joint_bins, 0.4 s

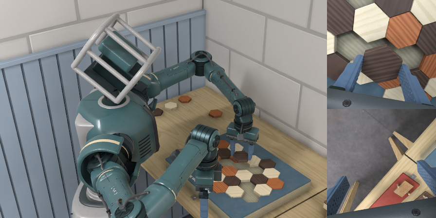R joints 117 66 -92 126 -67 102 -117, 331 -252 264, 0 0 -100, 0 100 0, 110. L joints 98 44 -105 105 93 -80 129, 449 190 103, 0 1 -100, -94 35 1, 57. Torso joints 422. Base. Camera 373 -1259 1153, -13 85 -51, 99 12 -4

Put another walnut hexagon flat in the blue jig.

128 128 128 128 128 128 128 255 126 126 127 126 126 130 129 110 128 128 128 128
